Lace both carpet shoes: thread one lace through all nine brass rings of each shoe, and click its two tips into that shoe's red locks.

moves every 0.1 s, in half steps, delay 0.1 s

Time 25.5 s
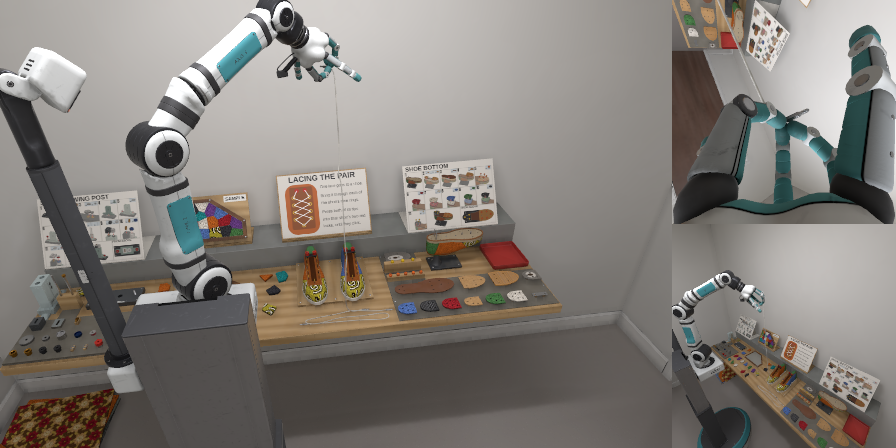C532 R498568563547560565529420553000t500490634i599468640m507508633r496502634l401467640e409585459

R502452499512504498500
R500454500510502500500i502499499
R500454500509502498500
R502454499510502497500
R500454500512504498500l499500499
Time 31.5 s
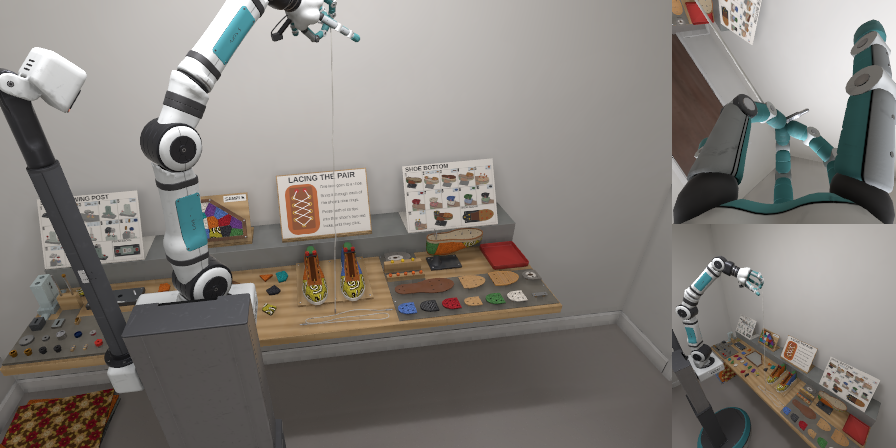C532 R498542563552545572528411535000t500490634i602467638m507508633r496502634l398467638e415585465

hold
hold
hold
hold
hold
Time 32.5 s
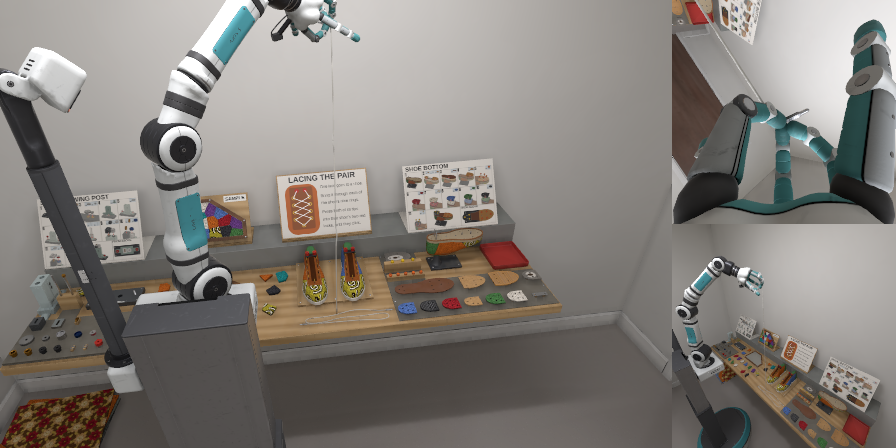C532 R498542563552545572528411535000t500490634i602467638m507508633r496502634l398467638e415585465

hold
hold
hold
hold
hold
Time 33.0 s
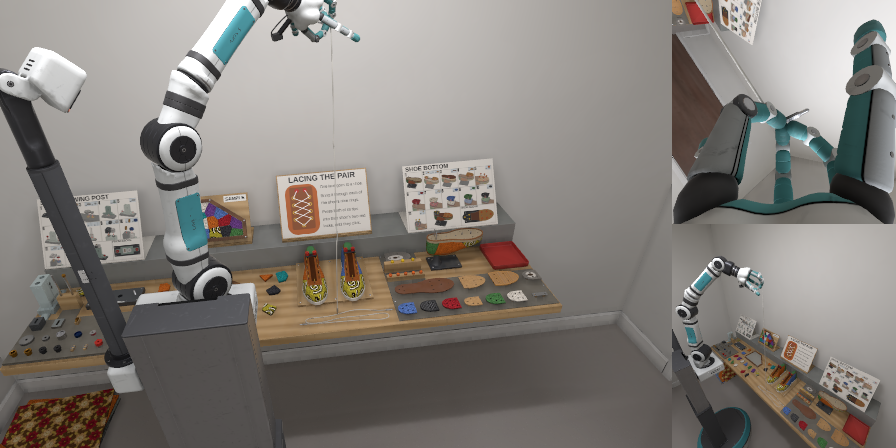C532 R498542563552545572528411535000t500490634i602467638m507508633r496502634l398467638e415585465

hold
hold
hold
hold
hold
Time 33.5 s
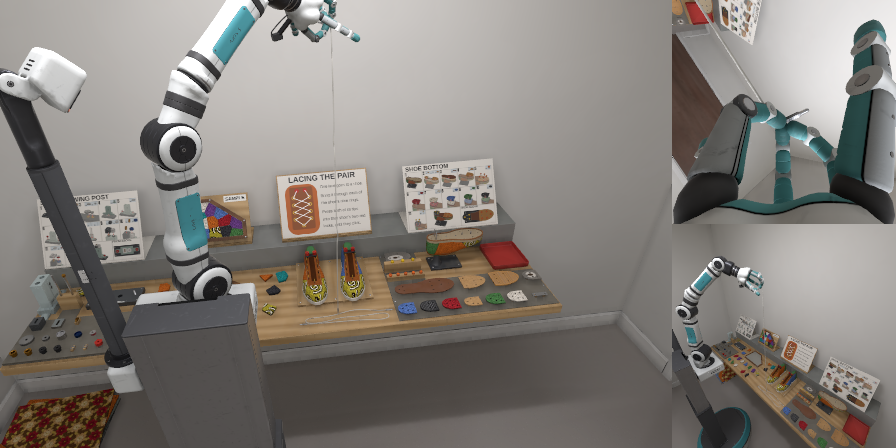C532 R498542563552545572528411535000t500490634i602467638m507508633r496502634l398467638e415585465

hold
hold
hold
hold
hold
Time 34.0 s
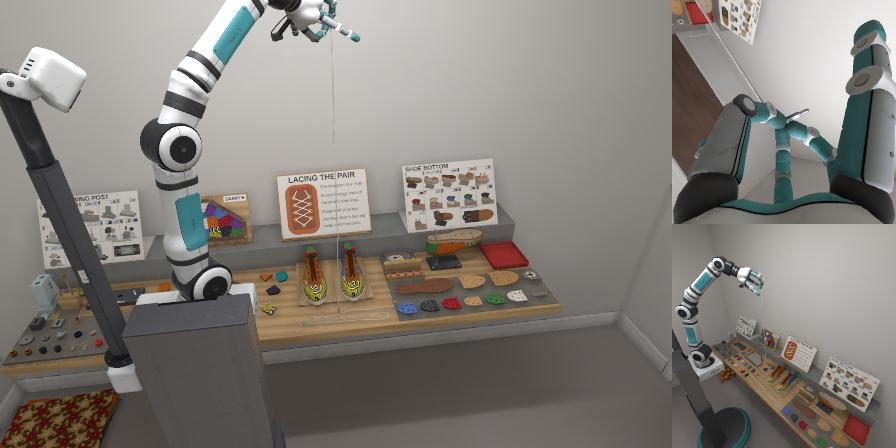C532 R498542563552545572528411535000t500490634i602467638m507508633r496502634l398467638e415585465

hold
hold
hold
hold
hold
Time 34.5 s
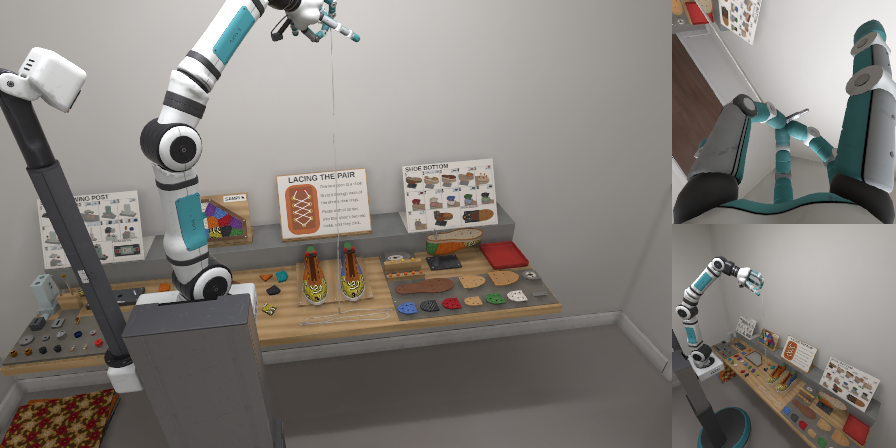C532 R498542563552545572528411535000t500490634i602467638m507508633r496502634l398467638e415585465

hold
hold
hold
hold
hold
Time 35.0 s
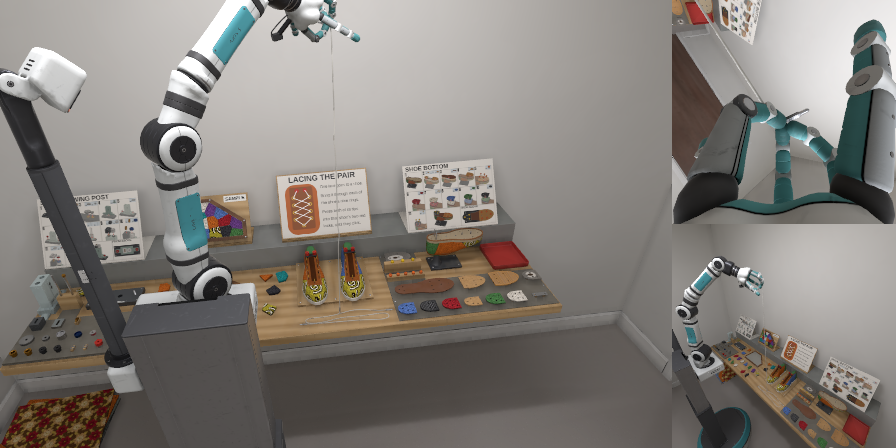C532 R498542563552545572528411535000t500490634i602467638m507508633r496502634l398467638e415585465

hold
hold
hold
hold
hold
hold
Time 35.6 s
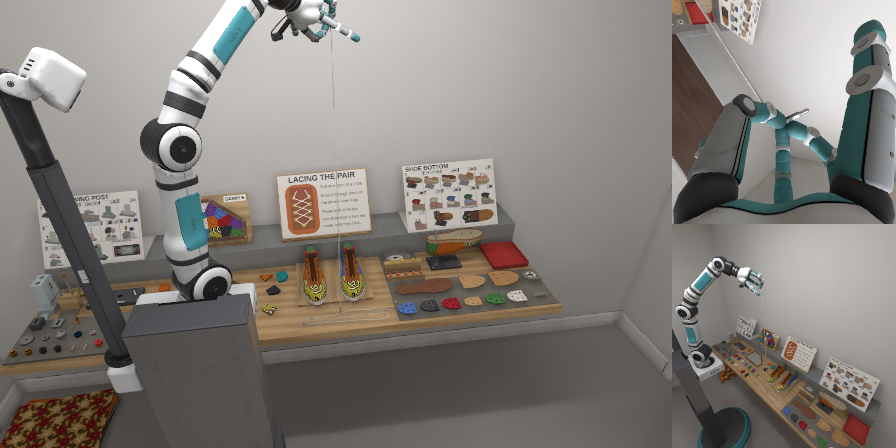C532 R498542563552545572528411535000t500490634i602467638m507508633r496502634l398467638e415585465

R499500498
R486500499500498503500
R473498499500496503500
R459498498498494504500
R449500495499492506500
R446498495499492506500
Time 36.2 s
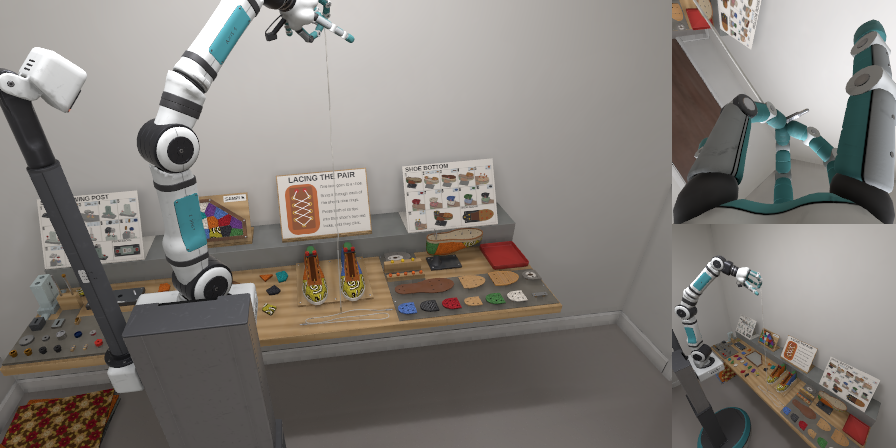C532 R491542563549547574529412536000t500490634i602467638m507508633r496502634l398467638e412585462

R446500495499492506500
R448500497498492507500
R448500497498490507500
R448500497499490506500
R449500498499492506500
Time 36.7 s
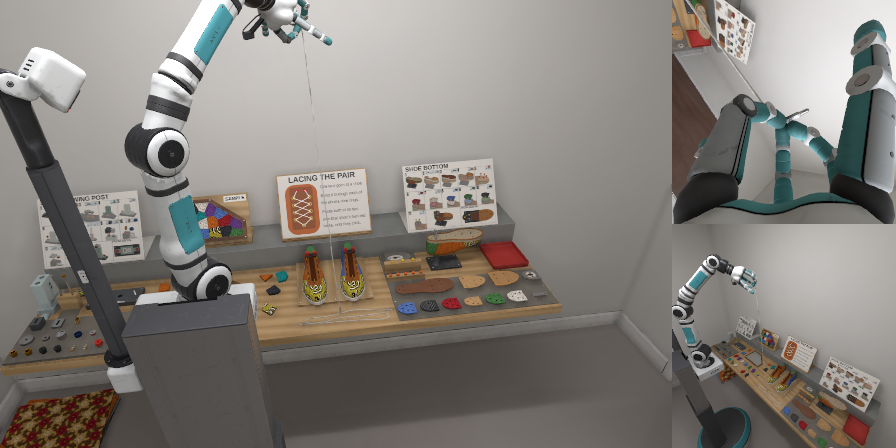C532 R476543562540550577531414539000t500490634i602467638m507508633r496502634l398467638e409585457

R448500497499492506500
R446500498499490506500
R448500497498490507500
R449500498498492507500
R449500498499492506500
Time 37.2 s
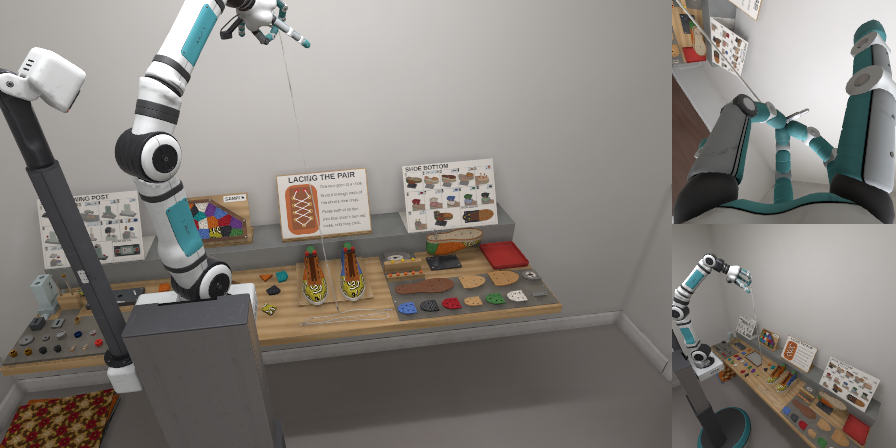C532 R461543561532552579532416543000t500490634i602467638m507508633r496502634l398467638e407586453

R449500498499490506500
R448498497499490506500
R449500498498492507500
R452500498498492507500
R460500499497492505500
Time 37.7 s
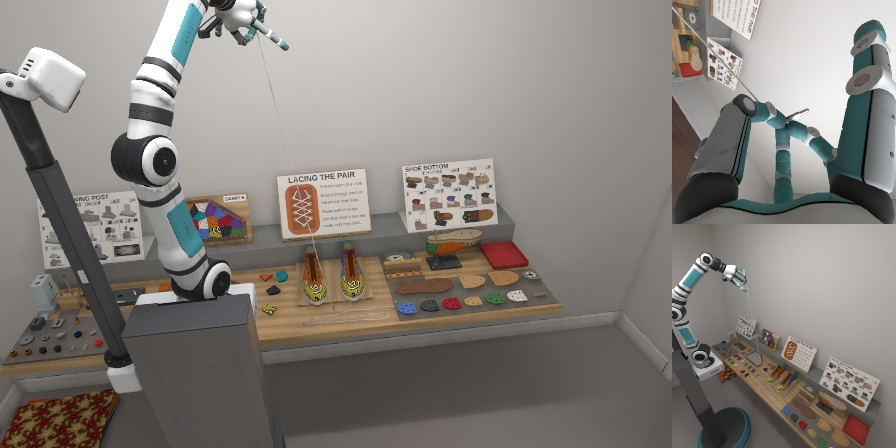C532 R447543561523554581534418546000t500490634i602467638m507508633r496502634l398467638e407586449

R482502500497496503500
R503504503497500500500
R523508502499502498500
R537510503497504497500
R542514504497506497500
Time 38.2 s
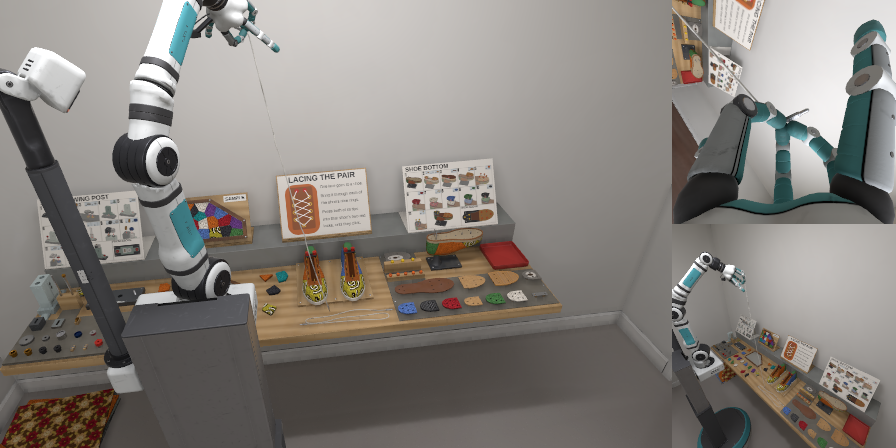C532 R445544561522556580533419548000t500490634i602467638m507508633r496502634l398467638e407586449

R545520504496506495500
R548528504495506494500
R551534505493506495500
R558544504489504496500
R563554505485502497500
